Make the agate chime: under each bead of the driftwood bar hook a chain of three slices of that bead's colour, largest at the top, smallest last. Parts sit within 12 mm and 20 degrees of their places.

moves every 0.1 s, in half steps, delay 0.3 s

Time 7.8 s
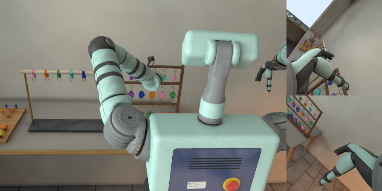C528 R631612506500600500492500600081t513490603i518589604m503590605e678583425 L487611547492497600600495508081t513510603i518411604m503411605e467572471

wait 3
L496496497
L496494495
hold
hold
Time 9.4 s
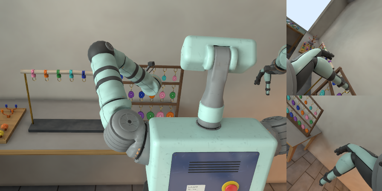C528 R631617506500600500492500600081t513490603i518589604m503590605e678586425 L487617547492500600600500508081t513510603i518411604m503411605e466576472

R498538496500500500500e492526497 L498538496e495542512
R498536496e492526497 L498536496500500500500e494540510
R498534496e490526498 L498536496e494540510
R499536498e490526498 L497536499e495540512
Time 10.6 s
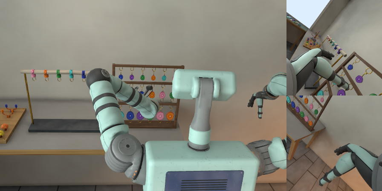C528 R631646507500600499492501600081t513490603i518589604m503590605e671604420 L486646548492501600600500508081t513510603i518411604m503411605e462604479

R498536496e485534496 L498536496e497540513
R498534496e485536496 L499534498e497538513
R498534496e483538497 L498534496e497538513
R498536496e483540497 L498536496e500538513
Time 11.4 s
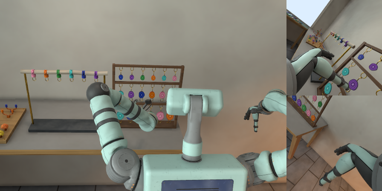C528 R631663507500600499492501600081t513490603i518589604m503590605e663619416 L486664548493501600600500507081t513510603i518411604m503411605e461621484

R499506494e504536505 L499504494503500501500e506508499
R499498494e504512505 L500496496e509498500
R500496496500500500500 L499496494
hold
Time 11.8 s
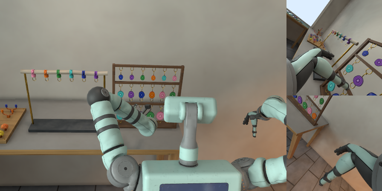C528 R631669507500600500492500600081t513490603i518589604m503590605e662631415 L486669547493501600600500507081t513510603i518411604m503411605e461626485

hold
hold
L499504503t500496501i500504501m500504500
R498498496 L500508504t500490501i500510501m500510500
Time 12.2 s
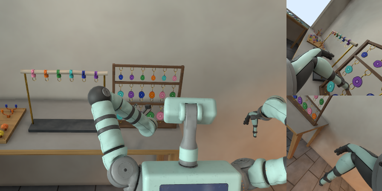C528 R631668506500600500492500600081t513490603i518589604m503590605e662633414 L486668547493500600600500507081t513510603i518411604m503411605e462625484

L502522513t500489501i500512501m500512500
L503540525t500487500i500512500m500512500
L508558539t500489500i500510500m500511500
L510570548499500498500t500496500i500502500m500501500
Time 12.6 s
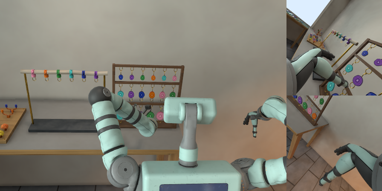C528 R631669506500600500492500600081t513490603i518589604m503590605e662633415 L487670548493500600600500507073t513504605i518419606m503417605e462626485

L510576551t500498500i500501500m500501500
L510576548t500499500m500501500
L509570540t500493500i500504500m500504500
L507562532t500499500i500501500m500502500
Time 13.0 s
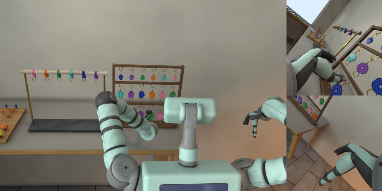C528 R631669506500600500492500600081t513490603i518589604m503590605e662633415 L489684558492500600600500508054t513493605i518428606m503426605e467635494

L507550523t500498500i500501500m500501500
L504538518t500501500m500501500
L502522517i500501500
L500510518
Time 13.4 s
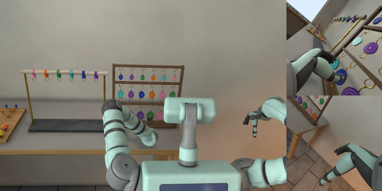C528 R631669506500600500492500600081t513490603i518589604m503590605e662633414 L491699567492500600600500508048t513490605i518430606m504429605e472649501

L498502519m500501500
L498498519
L496498515
L497498513
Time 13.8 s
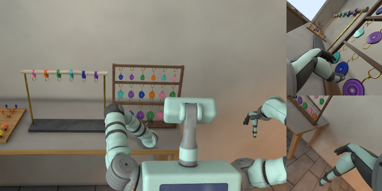C528 R631669506500600500492500600081t513490603i518589604m503590605e662633414 L492704572492500600600500508048t513491605i518430606m504430605e475655504

L498498510
L496498506
L496498502
hold
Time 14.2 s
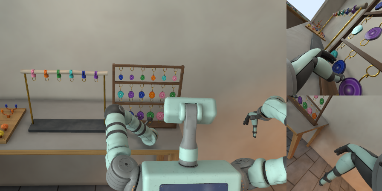C528 R631669506500600500492500600081t513490603i518589604m503590605e662633414 L491704576492500600600500508048t513491605i518430606m504430605e475656504

hold
L499496498502500499500t500498500i500502500m500503500
Lt500496500i500504500m500505500
L499496498t500495500i500505500m500505500
Lt500496500i500505500m500505500
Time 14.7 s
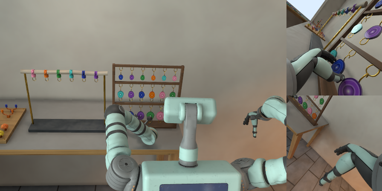C528 R631669506500600500492500600081t513490603i518589604m503590605e662633414 L491704577492501600600500508048t513491605i518430606m504430605e475657504

Lt500501500i500506500m500501500
L498496496t500500499i500501500
L498490496t500494499i500503499m500502499
L498484496t500487499i500505499m500504499
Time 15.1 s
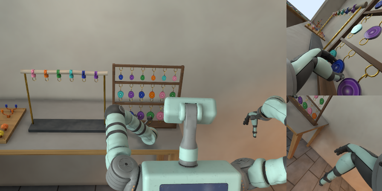C528 R631669506500600500492500600081t513490603i518589604m503590605e662633415 L491703577492500600600500508041t513488605i518435606m504434606e475657504

L499484494t501484498i500508499m500505499
L500484491t501486498i500508499
L498488487t501486497i500510498m500507498
L498494483
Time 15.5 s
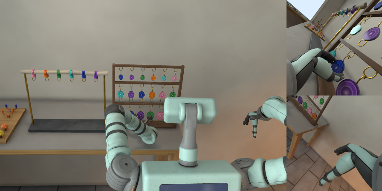C528 R631669506500600500492500600081t513490603i518589604m503590605e662633415 L491702577492500600600500508039t513487604i518437605m503435605e475656504

L501498479
L499496476
L493492472
L486488471
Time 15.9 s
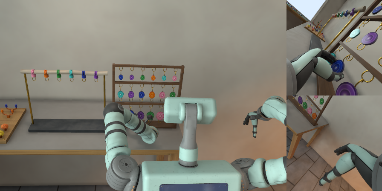C528 R631669506500600500492500600081t513490603i518589604m503590605e662633415 L491700575493500600600499507038t513487604i518437605m503436605e474654503

L470478475
L451468477
L429454482
L412444485e410480453
